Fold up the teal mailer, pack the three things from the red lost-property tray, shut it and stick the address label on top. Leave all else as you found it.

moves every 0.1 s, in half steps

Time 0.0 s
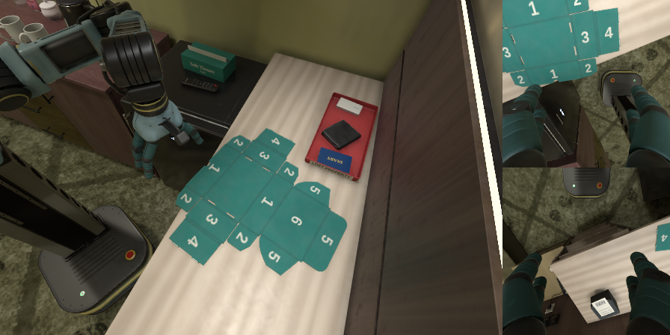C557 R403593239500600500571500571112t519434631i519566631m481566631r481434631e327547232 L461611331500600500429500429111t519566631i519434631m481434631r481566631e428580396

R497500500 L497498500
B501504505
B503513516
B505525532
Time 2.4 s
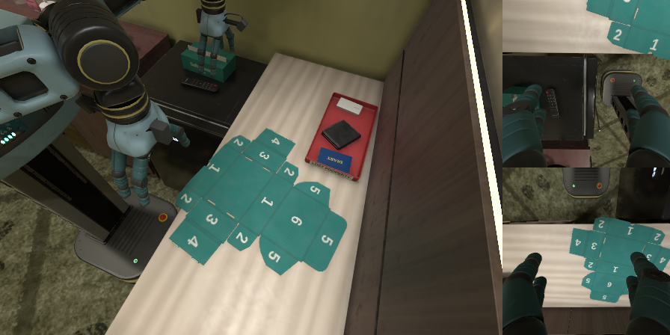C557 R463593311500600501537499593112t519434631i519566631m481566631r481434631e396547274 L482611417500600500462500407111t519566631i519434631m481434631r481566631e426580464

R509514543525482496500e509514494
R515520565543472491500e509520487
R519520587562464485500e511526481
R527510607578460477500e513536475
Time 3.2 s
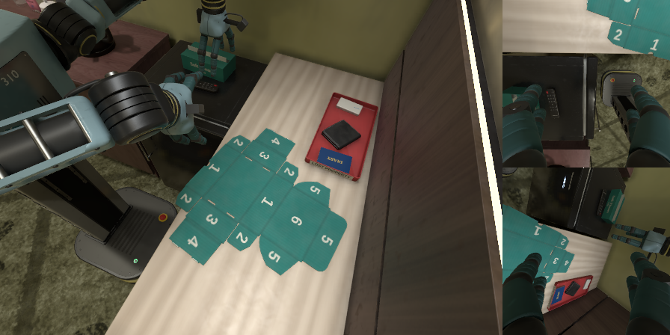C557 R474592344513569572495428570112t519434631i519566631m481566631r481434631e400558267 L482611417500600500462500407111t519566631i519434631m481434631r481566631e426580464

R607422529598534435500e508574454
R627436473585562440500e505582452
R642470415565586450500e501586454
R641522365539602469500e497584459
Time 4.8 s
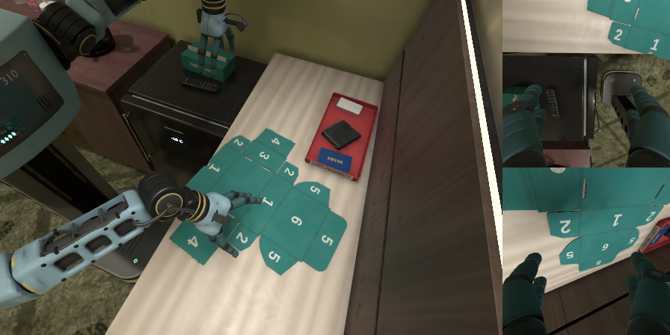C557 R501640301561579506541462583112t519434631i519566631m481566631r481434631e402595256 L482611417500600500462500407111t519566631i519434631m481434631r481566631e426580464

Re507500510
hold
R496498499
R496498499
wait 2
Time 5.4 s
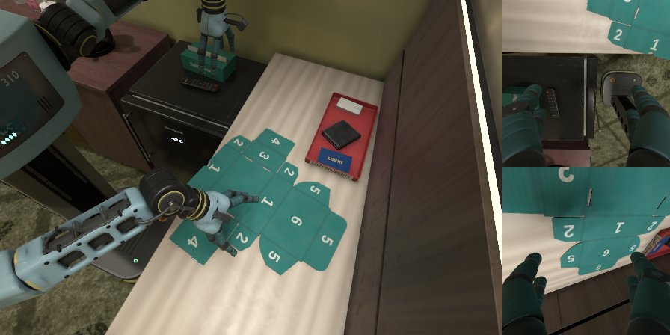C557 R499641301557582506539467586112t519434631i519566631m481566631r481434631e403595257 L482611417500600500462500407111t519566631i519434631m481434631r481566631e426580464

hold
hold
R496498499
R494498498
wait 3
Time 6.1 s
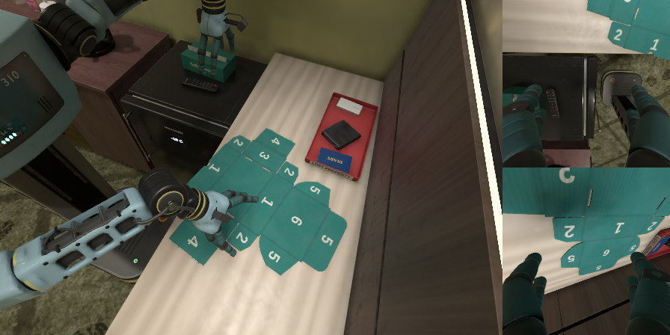C557 R499641301557582506539467586112t519434631i519566631m481566631r481434631e402595257 L482611417500600500462500407111t519566631i519434631m481434631r481566631e426580464

R498502499t500504500i500495500m500495500r500505500 L510508485498482506500t500495500i500505500m500505500r500495500
R498508499t500512500i500488500m500488500r500512500 L525518469495462511500t500488500i500512500m500512500r500488500
R498512499t500512500i500488500m500488500r500512500 L541530453493440517500t500488500i500512500m500512500r500488500
R497514498t500511500i500489500m500489500r500511500 L551536443490428520500t500489500i500511500m500511500r500489500
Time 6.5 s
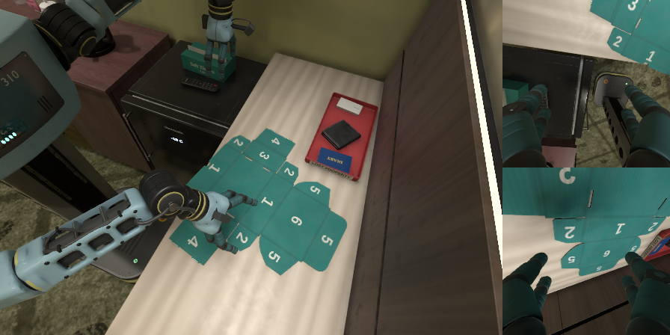C557 R499642301557582506539467586096t519444631i519557632m481557632r481443632e402595257 L485614413494600497480496402096t519556631i519443631m481443631r481557631e430576461

R496516499t500510500i500489500m500489500r500511500 L556540439490422520500t500490500i500511500m500511500r500489500e556468446
R496516499t500507501i500490501m500490501r500510501 L555540436489418522500i500510501m500510501r500490501e558484443
R497518500t500503500i500497500m500497500r500503500 L555540436489418522500t500497500i500503500m500503500r500497500
R497518500t500503500i500495500m500495500r500505500 L555540436489418522500t500496500i500505500m500505500r500495500
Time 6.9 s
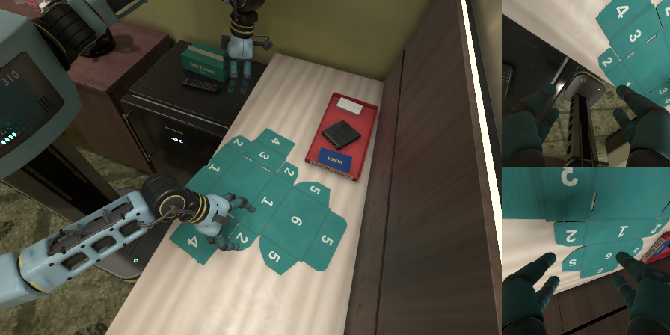C557 R499645301557582506539467586078t519453632i519547632m481547632r481453632e402597257 L494620404485598488522491403077t519547631i519453632m481453632r481547632e439571451

R497518500t500514499i500480499m500480499r500520499 L555540436489418522500t500486500i500520499m500520499r500480499
R497516498t500503500i500494500m500494500r500506500 L555542436489416522500t500496500i500505500m500505500r500495500
R497514498t500497499i500504499m500504499r500496499 L555542436489416522500t500503499i500496499m500496499r500503499
R496512499 L555542436489416522500
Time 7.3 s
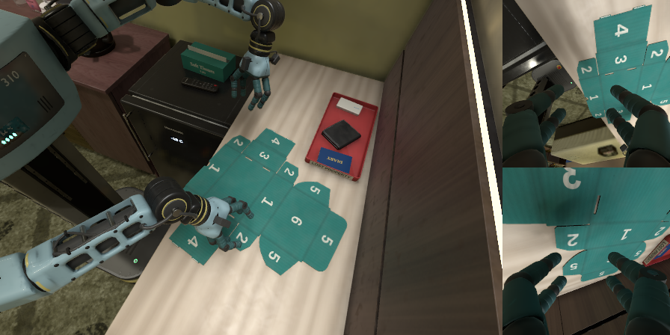C557 R499648301557582506539467586064t519458631i519538632m481538632r481462632e402598258 L505628391480594472571494430063t519541631i519461632m481461632r481539632e447572441

R497510500 L555540436489418522500
R497510500t500499500 L555540436489418522500t500502500i500497500m500497500
R497508500 L554540435489418522500r500502500
R496506499 L554542435489416522500
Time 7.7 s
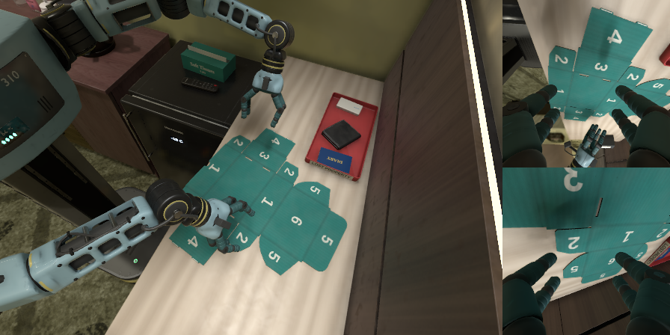C557 R499650301557582506539467586075t519454631i519546631m481546631r481454631e402599258 L516636380485589457596503472075t519546631i519454631m481454631r481545631e453577432

L554540435489416522500e523526450
L554540435489416522500e520522448
L553540437489416522500
L553540437489418522500
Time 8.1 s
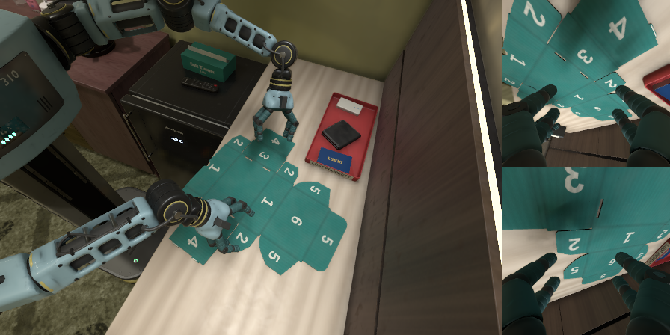C557 R499651301557582506539467586075t519454631i519546631m481546631r481454631e402599258 L525642370495585448598515515075t519546631i519454631m481454631r481546631e457581424

L551538438490420520500
L546536442490426520500
L536528452491438516500
L526520464495454511500
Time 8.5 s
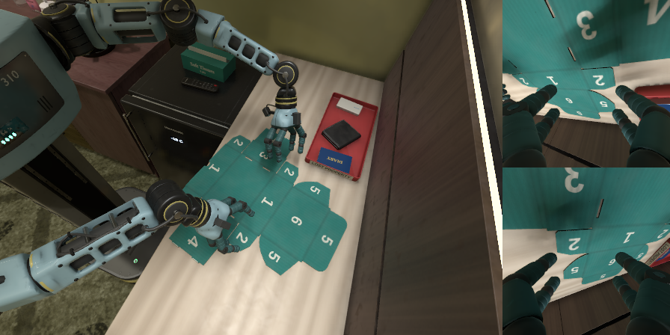C557 R499651301557582506539467586075t519454631i519546631m481546631r481454631e402599258 L535650359510582444576531558075t519546631i519454631m481454631r481546631e459585415

L515510479497472505500
hold
hold
hold
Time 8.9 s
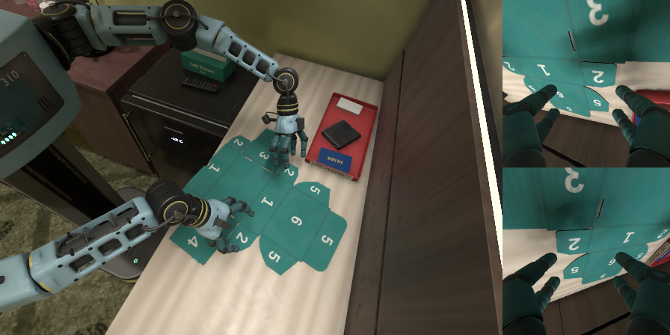C557 R499651301557582506539467586075t519454631i519546631m481546631r481454631e402599258 L537651356514582444567533566075t519546631i519454631m481454631r481546631e459586413

L496498499500500500500
hold
hold
R497514500500498500500 L492512501
R498528503 L489526502
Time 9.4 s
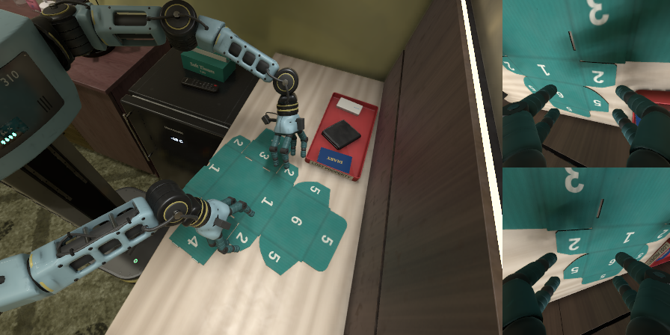C557 R499651301557582506538467586075t519454631i519546631m481546631r481454631e402599258 L537652356514582444567533566075t519546631i519454631m481454631r481546631e459587413

R497534505 L490532503
R498530503 L494528501
R496526502 L494524501
R496524499 L494522498
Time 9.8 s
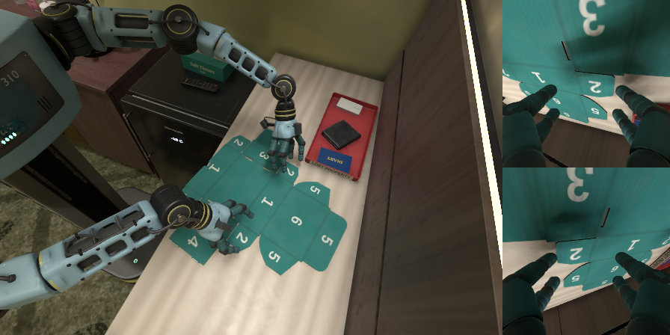C557 R499657302557582506538467586075t519454631i519546631m481546631r481454631e402602259 L537657357514582444567533566075t519546631i519454631m481454631r481546631e459590413

R496522499 L494522498
R496522499 L496520499
L496514499
hold
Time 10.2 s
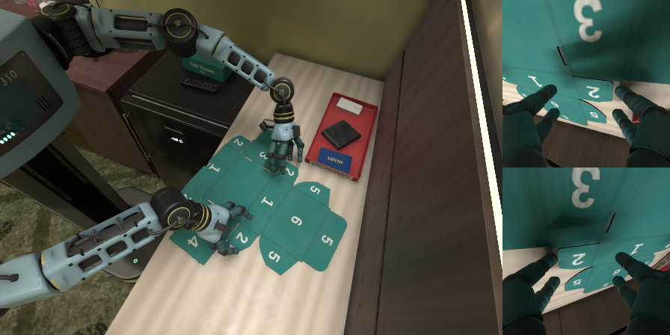C557 R498659302557582506538467587074t517456631i519546631m481546631r481454631e402603260 L536659357515582445567532566074t518545631i519454631m481454631r481546631e459591411

hold
Rt502497500 L497512498t501502501
hold
Rt502496501 L494510498t502503501
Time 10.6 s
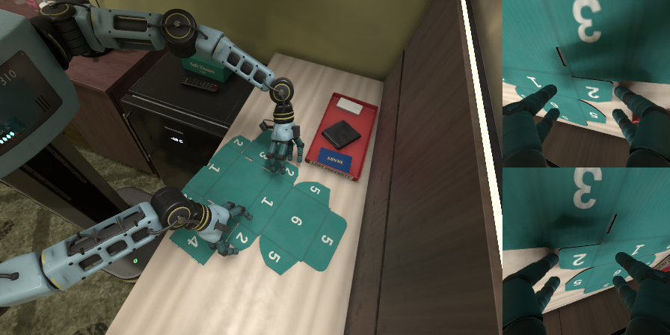C557 R498660302557582505538468587073t518457631i519546631m481546631r481454631e403603260 L536660357515582445568532567074t518544631i519454631m481454631r481546631e459591411

R497508505 L490506500
R491504509504498501500t502495501 L479504505498498503500
R482502514504496501500t503495500 L465504512498496503500t502503500
R473504517503494500500t503495500 L450504518498494503500t503502500
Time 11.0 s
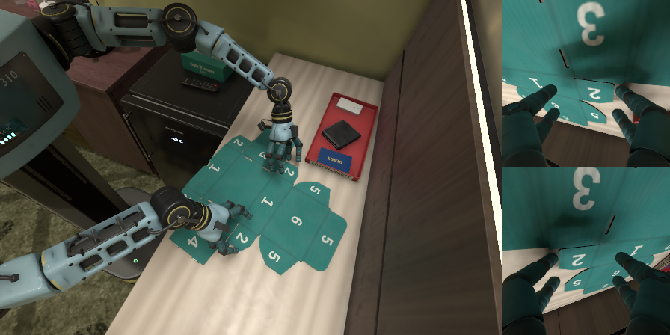C557 R498659303557582506537468587074t518455632i519546631m481546631r481454631e402603259 L534659357516582446567531567075t518546631i519454631m481454631r481546631e459588416

R466504517503492500500 L440504521498492503500e484480574
R462506515503490500500 L437504524498490503500e477484577
R462506512503490500500 L437504524498488503500e475488573
R462506512503488500500 L434506524498486503500e473490569
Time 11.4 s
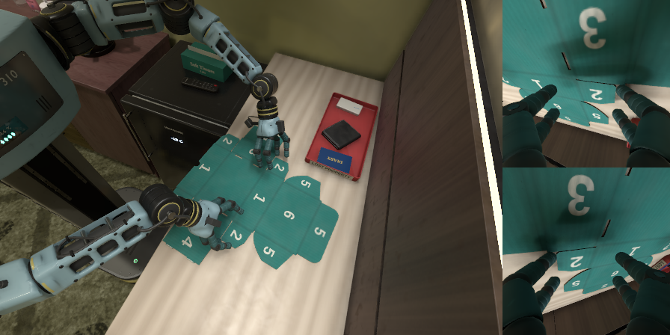C557 R493659305557582509532468589076t519454631i519546631m481546631r481454631e400603256 L526659361519582446564531570076t519546631i519454631m481454631r481546631e455584429

R462506512504488501500 L431506524498486503500e470492567
R462506512503486502500 L431506524499486504500e467496563
R462506512503488502500t502497499 L432506523499488504500t501501500e469504557
R463506510503488500500 L438506522498488503500t501500500e466504554
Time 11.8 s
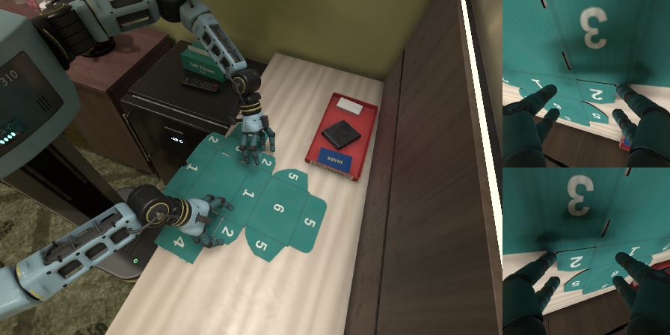C557 R487659307555582514525468591076t519454631i519546631m481546631r481454631e397603252 L516659365524582448558531575076t519547631i519454631m481454631r481546631e449582441

R467506508503490500500 L442506520497490505500e468508548
R471506509503492500500t501498500 L450504516497490505500e471512541
R478506507502494501500 L460504511e478514531
R484506506 L473504507498494503500e485514521
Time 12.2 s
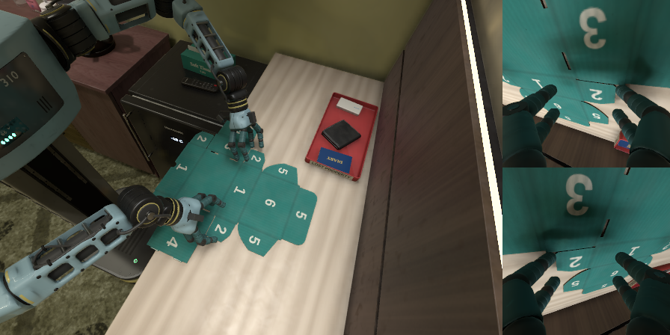C557 R481659309555582517519468593076t519453631i519546631m481546631r481454631e394604249 L506659369526582449553532579075t519546631i519454631m481454631r481546631e444583448

Rt501498500 L482504504e492510511
Rt500499500 L489506502499498502500
hold
hold
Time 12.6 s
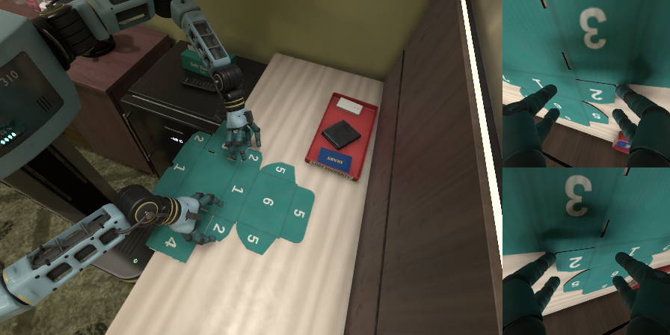C557 R480659310554582517518468593076t519453631i519546631m481546631r481454631e394603249 L505659369527582449552532579075t519546631i519454631m481454631r481546631e443584450

R497506500503500500500
Lt501501500
Rt501500500
R498502499t501506500i500494500m500494500r500506500 L496502499t500496500i500504500m500504500r500496500
R505492493t500504500i500495500m500495500r500505500 L496488499t500493500i500510500m500510500r500489500
R511480488t500513500i500481499m500481499r500519499 L494472501500500503500t500483499i500524498m500524498r500475498e494506508
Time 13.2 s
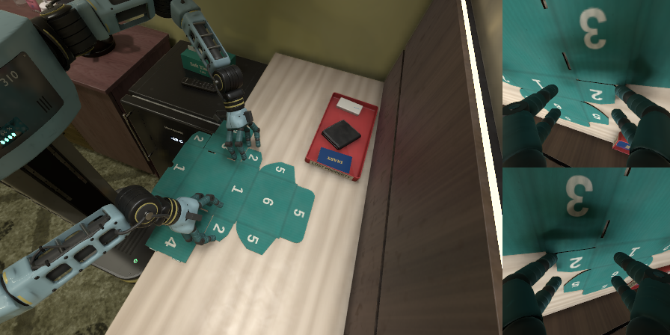C557 R480659309554582518518468593072t519455631i519544631m481544631r481456631e394603249 L504659369526582449552532579073t519545631i519456631m481456631r481544631e443584450

R517476480504502501500t500524497i500465493m500465493r500535493 L490470497505498503500t500475496i500537492m500537492r500463492
R520482475507502500500t500532493i500455485m500455485r500545485 L477482494511498508500t500503500i500495500m500495500r500506500
R526490467514506500500t500499501i500506501m500506501r500494501 L460494487521496512500
R532496462522508501500 L448498483530494516500
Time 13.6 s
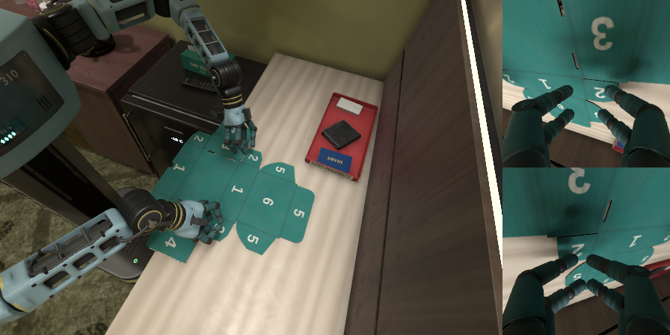C557 R485656306554582520520464591010t519482627i519508624m481508624r481492624e394602249 L501656369523586454549530582050t519536631i519469631m481469631r481530631e443583450

R536496460528510503500 L441498480535494520500
R532496462530510502500 L436500479538494522500
R530498465530512502500 L433502480540494523500
R528498468530512502500 L430502477541492522500
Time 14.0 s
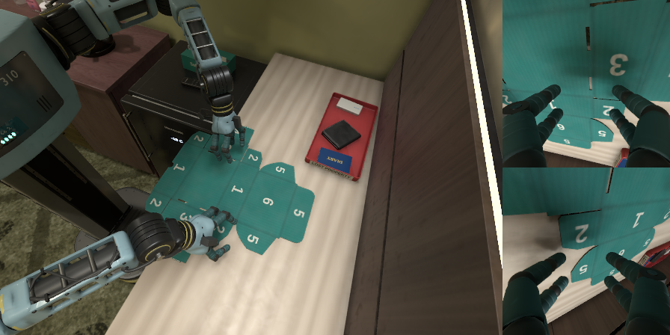C557 R490656300554579530525451584051t519466631i519533631m481533631r481467631e393605248 L492656366515595472544519588066t519541631i519459631m481459631r481541631e448579443

R526498470530512502500 L424504473539492521500
R524498470530512502500 L421506466537494521500
R523500472530512502500 L427510465527496517500
R521500473532512500500 L441514465517498510500
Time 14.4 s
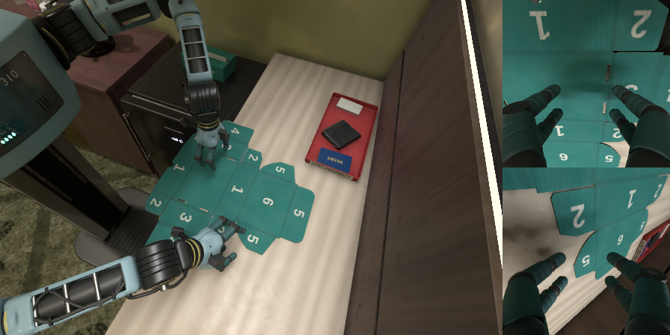C557 R496655294555573541532436570053t519466631i519535631m481535631r481465631e392608249 L478657361502600497538502592066t519541631i519459631m481459631r481542631e453575430

R520500475532510500500 L455522470e514498456
R520498475530510499500 L467528474e511500464
R519500477530510499500 L475532480
R518500478530512499500 L481530482
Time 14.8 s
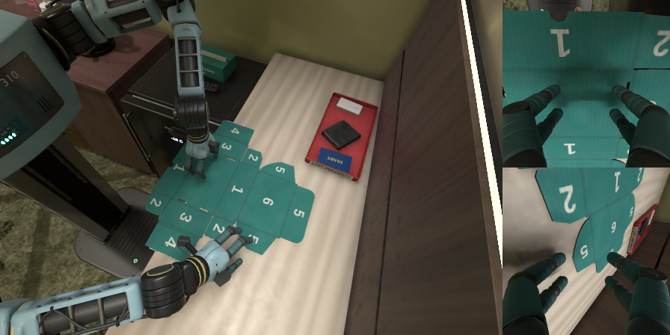C557 R500655290557564551537424554053t519466631i519535631m481535631r481465631e393612251 L471662356500600500538500593066t519541631i519459631m481459631r481542631e456575424

R517502480530512499500 L487522488497500498500
R514502483527510497500 L492510494495500494500
R509500491521506495500 L493502500495500487500
R504502501516504494500 L493502503493500483500e496504519
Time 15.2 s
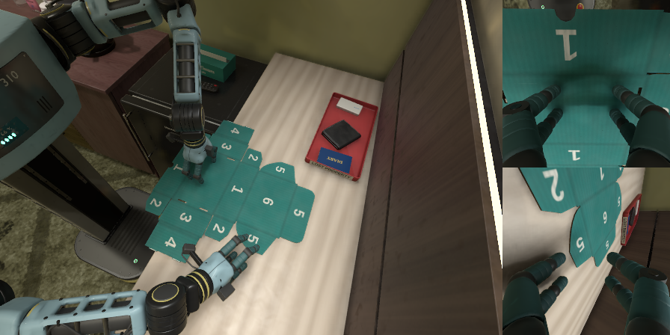C557 R503656287561555557539416539053t519466631i519535631m481535631r481465631e393616254 L470664354504600498538500593066t519541631i519459631m481459631r481542631e456575423

R505506511509502494500 L493502503491500479500e496518527
R507512522507502493500 L493502503491500479500i500499500e496528529
R508510533510500490500 L496500502492500480500
R511504543513500485500 L498500503494500484500e497520518
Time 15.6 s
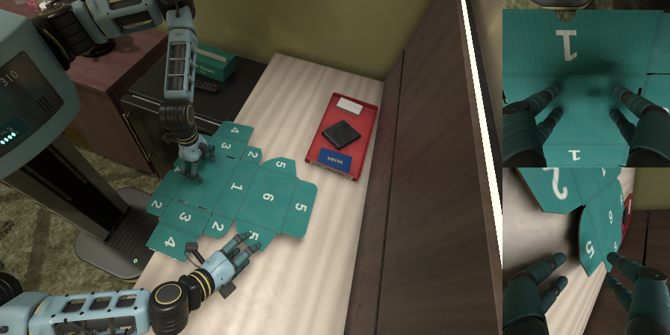C557 R504657289563550559536413534053t519466631i519535631m481535631r481465631e393619257 L469665354514599494538500593066t519541631i519459631m481459631r481542631e455578427

R512500545514500483500 L499500502i500499500
R514500546513500485500
R515500548 Lt499501500
R517500549e519500528
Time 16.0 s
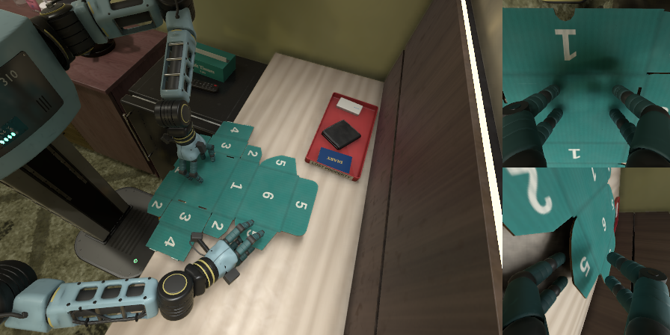C557 R507657297567539563528408527053t519466631i519535631m481535631r481465631e395623262 L469665354520598492538500593067t519541631i519458631m481459631r481542631e455580429

R517498549e523494526
R517498549e521494530
R515498545e521494530
R512496538 Lt500500501
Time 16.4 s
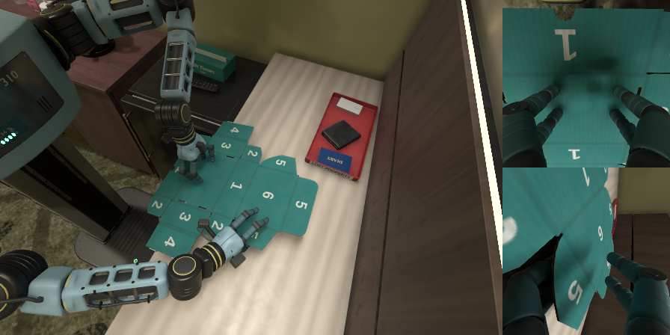C557 R510657306567538564527407526053t519466631i519535631m481535631r481465631e398623267 L469665355520598492538500593067t518542631i519458631m481459631r481542631e455580429

R508498523 Lt501500501
hold
hold
hold
